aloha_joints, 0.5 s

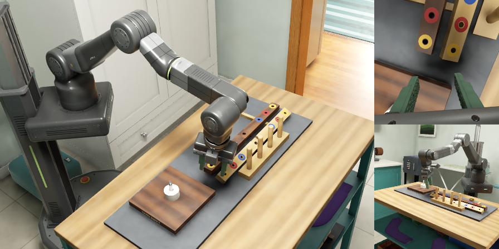R joints 42 67 33 4 92 70, 531 -494 93, -10 18 -98, 92 -36 -16, 52. Torso joints 482. Camera 485 -1423 1013, -1 78 -63, 100 -4 -8
[0.735, 1.168, 0.571, 0.067, 1.597, 1.216, 0.47, 0.482]

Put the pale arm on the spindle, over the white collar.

[0.866, 1.381, 0.215, 0.693, 1.888, 1.649, 0.47, 0.482]
